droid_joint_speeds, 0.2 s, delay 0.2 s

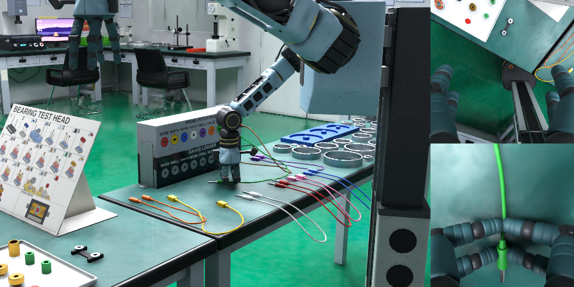R joints 47 72 -91 98 68 -53 -74, 356 -385 -9, -2 -1 -100, -29 96 0, 0, tips 19 -5 108, 19 7 108, -19 11 107, -19 -11 107. L joints 126 38 -111 78 -64 98 -53, 522 227 442, 0 0 -100, 0 -100 0, 112, tips 19 66 131, 19 -66 131, -19 -66 131, -19 66 131. Torso joints 777. Base. Camera 69 1251 538, 19 -95 -24, -98 -20 0

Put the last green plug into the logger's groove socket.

[0.08, 0.19, 0.06, 0.27, 0.02, -0.15, 0.04, 1.00, 0.000, 0.000, 0.000, 0.000, 0.000, 0.000, 0.000, 0.000, 0.000, 0.000, 0.000, 0.000, 0.01, 0.01, 0.00, 0.02, 0.00, 0.00, 0.01, 0.00, 0.000, 0.000, 0.000, 0.000, 0.000, 0.000, 0.000, 0.000, 0.000, 0.000, 0.000, 0.000, 0.001, 0.000, 0.000, 0.00]
